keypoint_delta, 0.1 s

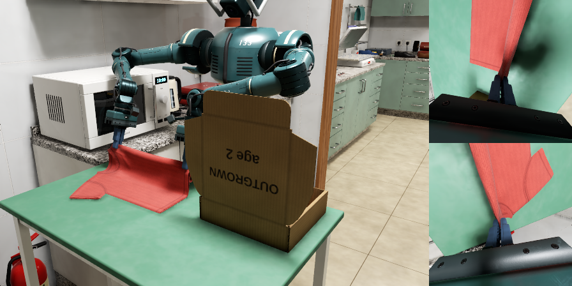R -356 433 1273, -19 95 -25, -56 -32 -77, 4. L -88 433 1074, -19 95 -26, 57 32 76, 4. Base. Camera 528, 0 32 95, 100 0 0

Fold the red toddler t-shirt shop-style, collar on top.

R509512513494496491499498499 L509512512495497492500499500 B500500500
